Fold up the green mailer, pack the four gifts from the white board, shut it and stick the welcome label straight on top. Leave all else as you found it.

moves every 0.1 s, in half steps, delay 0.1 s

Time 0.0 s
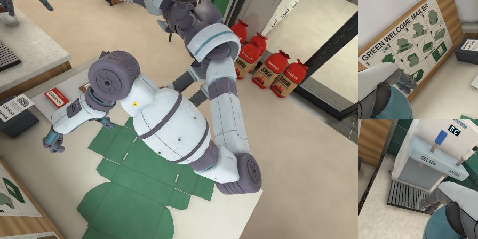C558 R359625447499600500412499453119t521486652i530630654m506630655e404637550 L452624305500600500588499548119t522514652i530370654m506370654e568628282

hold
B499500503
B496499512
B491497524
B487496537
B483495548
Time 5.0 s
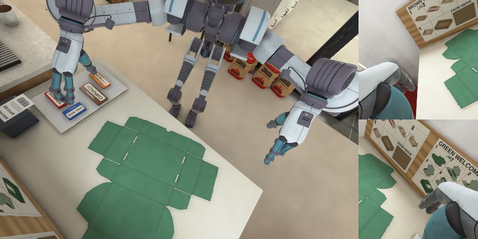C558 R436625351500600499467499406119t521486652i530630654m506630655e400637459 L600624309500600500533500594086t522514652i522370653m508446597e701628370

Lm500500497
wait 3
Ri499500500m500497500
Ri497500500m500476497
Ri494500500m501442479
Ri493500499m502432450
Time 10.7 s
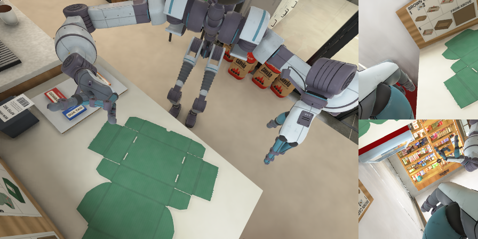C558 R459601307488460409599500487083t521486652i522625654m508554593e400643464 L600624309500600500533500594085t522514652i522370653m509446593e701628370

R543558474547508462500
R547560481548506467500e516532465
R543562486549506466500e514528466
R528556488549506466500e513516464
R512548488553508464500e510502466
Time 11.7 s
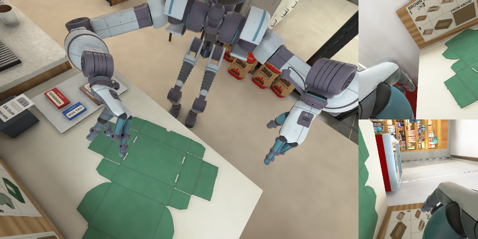C558 R466631302481560422579463452083t521486652i522625654m508554593e405646449 L600624309500600500533499594085t522514652i522370653m509446593e701628370

R477532528549508473500
R476528533544506476500
R475526536539504479500
R476520538535502481500e493480509
R478516537532500483500e493478509
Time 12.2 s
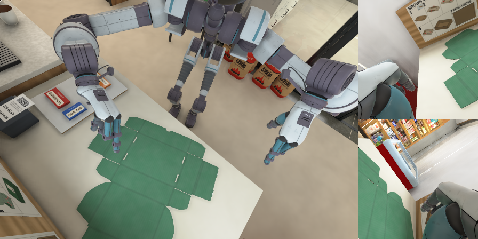C558 R461639312493588452569470435083t521486652i522625654m508554593e404641449 L600624309500600500533500594085t522514652i522370653m509446593e701628370

R482512536530500484500e493478509
R486508534527500486500e493480509
R488504530524500486500e495486508
R490502529521500488500e497490507
R490500527519498489500e498490504
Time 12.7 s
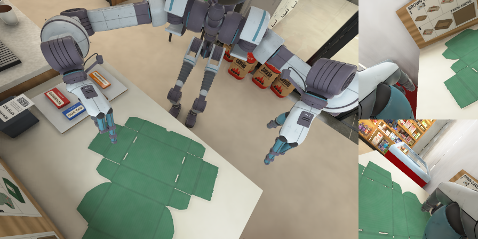C558 R457642322505596473566477429083t521486652i522625654m508554593e402637452 L600624309500600500533500594085t522514652i522370653m509446593e701628370

R494498525515498491500e498490504
R493498520514500492500e498492504
R496498516512500493500e498494504
R497500514509498495500
R498498508505498497500
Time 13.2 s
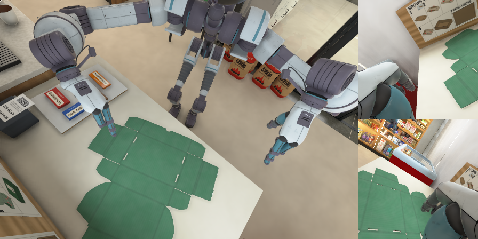C558 R456641328512598484565480427083t521486652i522625654m508554593e401635453 L600624309500600501533500594085t522514652i522370653m509446593e701628370

R498498504
hold
hold
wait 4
R506510494t500503501i499496501 L481510492498512501500t500497501i500511502
R511518487t500507501i500493500 L464520487498522504500t500493501i500514502
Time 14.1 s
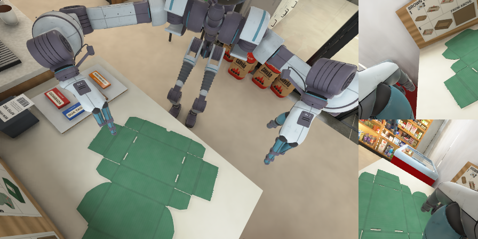C558 R457642328513598485566481427082t521487652i522624654m508554593e401635453 L599625309500600500536500593084t522513652i522373653m509446593e701629370

R515524482t500510501i500490500 L455526483498526504500t500490501i500515501
R515524482t500510500i500491499 L455524480496528505500t500490500i500511500
R513522483t500510500i500491500 L455524483496528505500t500490500i500511500
R511520484t500510500i500491500 L456522484496528505500t500490500i500511496
R511520487t500511500i500490495 L455524483496528505500t500489500i501511490
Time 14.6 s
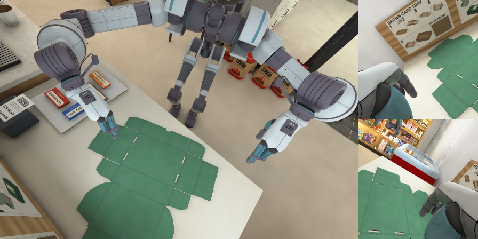C558 R460648324513598486566481427058t522502653i522608655m508554593e403638449 L587631304496600498558504581057t522498653i522396654m509446593e696634366

R511522487t500510499i501490489 L456524482497528507500t500490499i502510485
R508522486t500510494i502490485 L456524482497526507500t500490493i502508485
R506522487502500499500t502511486i503491486 L456524482496526505500t501489486i502508491
R504522491t502511482i502491491 L456524484496528505500t502489482i502509496e477520486
R504522491i502491496 L455524483496528505500t501491486i501510499e477518486
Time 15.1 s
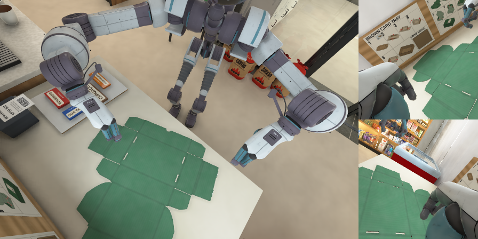C558 R462653320513598487566481427031t524521640i525591636m508554593e405641446 L575637299491600496576509564030t523479640i525411635m509446593e690640362

R501520490t500507493i501491499 L455524483496526505500t501491493i501505500
R501518490t500508498i500495500 L455526483498526504500t500491498i500504500
R501518490t500509499i500496500e500500500 L456526482498528504500t500492500i500502500
R502518492t500507500 L455524483496528505500t500496500
R500516493t500502500 L455524483497528507500
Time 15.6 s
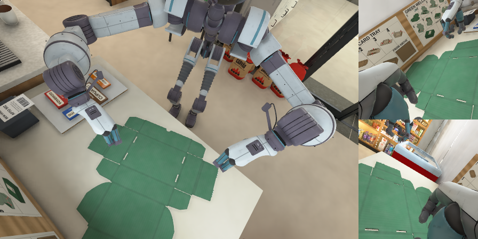C558 R462658318513598486566481427015t524532633i526582635m508554593e405642445 L563644295487599496590514542014t524467633i526419635m509446593e681646356

R500518493t500501500 L456526482496526505500t500498500
R500518493t500502500 L455530480496526505500t500501500i500502500
R499518494t501502499i501497499m500500499 L454536481498526504500t501496498i501506498m500500497
R499518494t501500500i500500501m500500501 L457540479498522504500t500499500i500499500m500500499
R498518492t500501500i500501500m500500501 L463542478498518504500i500498500m500500501
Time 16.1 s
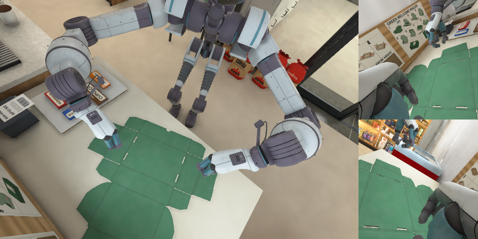C558 R462663316513598486566481427012t524535633i526580635m508554592e406644444 L551652289482598497596518520010t524464632i526422634m509446591e669652351

R500518493m500500501 L472544480498512501500m500500502
R500518493 L478544483498508501500
R500518493 L484546484
R500516493 L486546485e492514502
R500516493 L487546487
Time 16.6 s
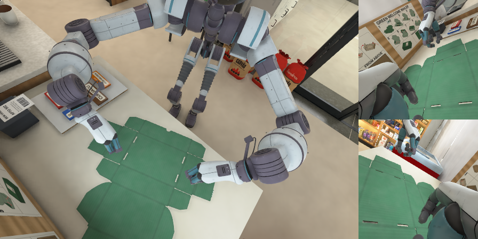C558 R462667314513598487566481427012t524535633i526581635m508554593e407646444 L546663285481598498597519513012t524465633i526419635m509446593e663657350

R500516493 L490542487
R500512496 L492528491
hold
L500500500
hold
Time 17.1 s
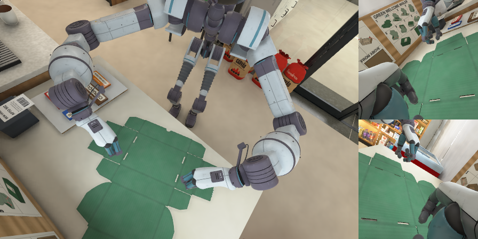C558 R462670313513598486566481427012t524535633i526581635m508554593e407647443 L544670283481598497597519513012t524465633i526419635m509446593e662660350

R496502498 L500502496
R479516477 L496516470
R460532456500502500500 L492530444
R451540445 L491540431
R452540447e518508464 L492540432
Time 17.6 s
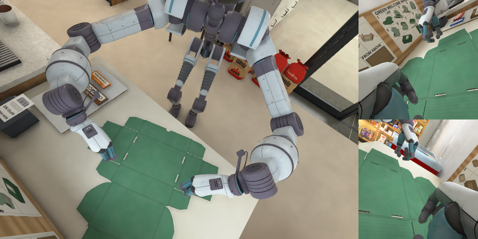C558 R456675306513598487565481426012t524535633i526581635m508554593e410649438 L543675273481598498597519513012t524465633i526419635m509446593e656661348

R463538457e515506470 L491538450
R477536469 L493536469
R490530483 L495530484
R497524495 L499522494
R500518500 L500518500e504500502
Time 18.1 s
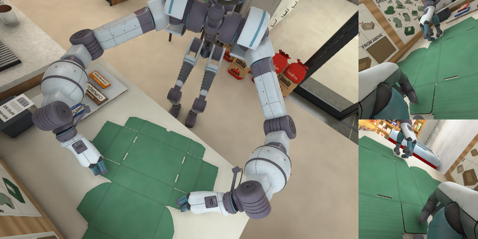C558 R450683299513598486565481426011t524536632i526581635m508554593e413652433 L541684265481598498597519513012t524465633i526419635m509446593e650663347

R500522500t500499501 L500516500
R500522500
Rt501497502 Lt501501501
hold
R501522497t501496503
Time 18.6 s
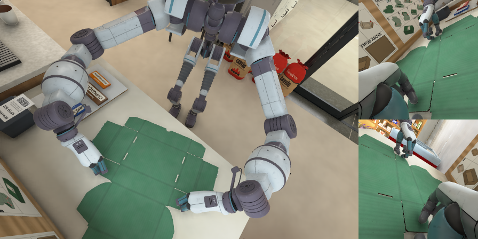C558 R450683299512598487565482426010t524537632i526581635m508554593e413651433 L542684266481598497597519513011t524463632i526419635m509446593e650663347

R501520497t501495503 Lt501502502
R506516499 L490510499
R512510497t501495504 L481510500
R517510497t502495504 L476510503t502502502
R518510494 L480510505
R518512494t503497503 L484510505
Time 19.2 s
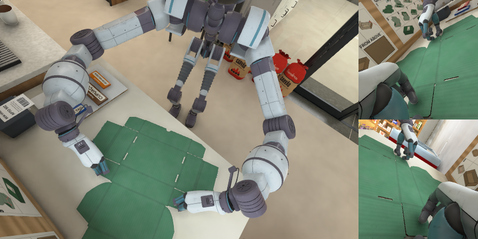C558 R452683298512598486565482426014t523534634i526581635m508554593e414651432 L538684266482598497597519513013t524465633i526419635m509446593e648663346

R518512494 L486510504
R516508495t504500501 L486506504
R513502495 L488500503
R513494495t506503499 L489490504t503498500
R516484495t506505498 L487480505t503497499
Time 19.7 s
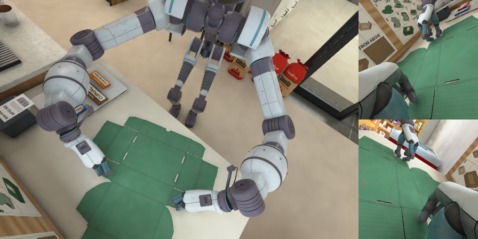C558 R453682298512598487565482426019t522529637i526581635m508554593e414651431 L537683266482598497597518513016t523469636i526419635m509446593e647662346

R519472496t506507497 L485470506t504495498
R522464494t505509496 L480464510t504493496
R528464493t506511495 L474464511501500502500t505491495
R535468488499498498500t506513494e504482484 L468468512501502502500t505490495
R540476485499494498500t506513494 L462476514501506502500t506489495
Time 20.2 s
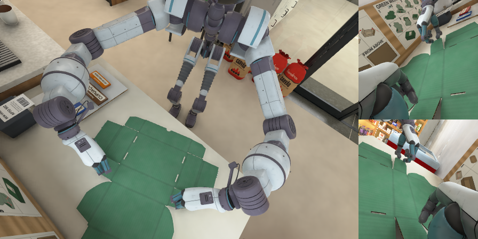C558 R456672297513598486566481427018t523530634i526581635m508554593e414647429 L534673267481598497597519512017t522469634i526419635m509446593e645659344

R544484481499492498500t506513494 L455482515501508502500t506489495
R552486474498488497500 L444486515502514503500t506491498
R559484467496482493500t503504501 L434482514501518509500t504495501
R553488468492482491500t500500503 L437488512499516514500t501500503e458502492
R546496475488486488500t498498503 L452496510500512516500t499502503
